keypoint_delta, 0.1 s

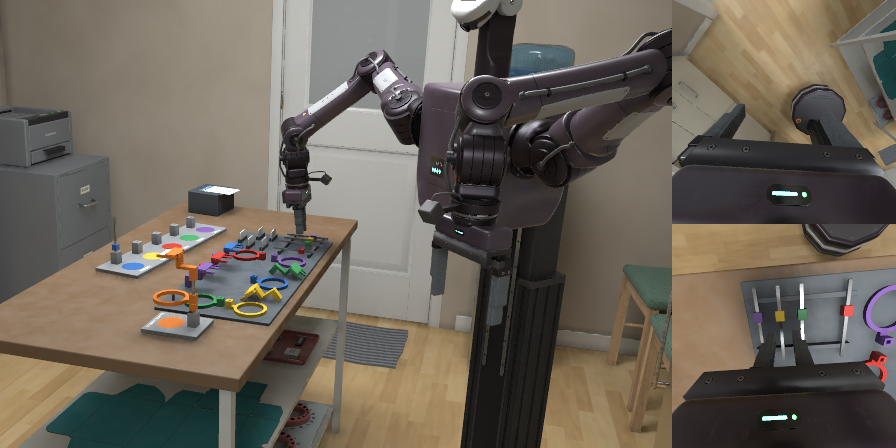R -69 604 2008, 12 99 -2, -21 0 -98, 24. L 207 389 973, 0 100 0, -53 0 85, 110. Base. Camera 661, 1 28 96, 100 -5 0

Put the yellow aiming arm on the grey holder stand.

R491515504525496495524497495 L500500500 B500500500
